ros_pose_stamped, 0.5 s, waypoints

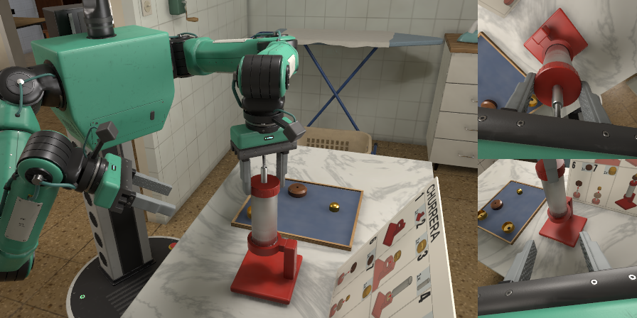R 613 -178 233, 41 75 -53, 88 -48 0, 59. L 702 -15 233, 0 0 -100, -38 -92 0, 58. Base. Camera 1165 -477 633, -67 58 -47, 67 74 -3
right_pose: {position: {x: 0.6125, y: -0.1775, z: 0.2331}, orientation: {x: -0.750, y: -0.448, z: -0.419, w: 0.248}}
right_gripper: {position: 0.0592}
left_pose: {position: {x: 0.7019, y: -0.0152, z: 0.2332}, orientation: {x: -0.981, y: 0.195, z: 0.002, w: 0.001}}
left_gripper: {position: 0.0578}
base: {forward: 0.0000, left: 0.0000, turn_left: 0.000}

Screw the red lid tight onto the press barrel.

right_pose: {position: {x: 0.6128, y: -0.1777, z: 0.2328}, orientation: {x: -0.750, y: -0.448, z: -0.419, w: 0.247}}
left_pose: {position: {x: 0.7028, y: -0.0160, z: 0.2331}, orientation: {x: -0.739, y: 0.674, z: -0.001, w: -0.002}}
left_gripper: {position: 0.0478}
base: {forward: 0.0000, left: -0.0001, turn_left: 0.000}
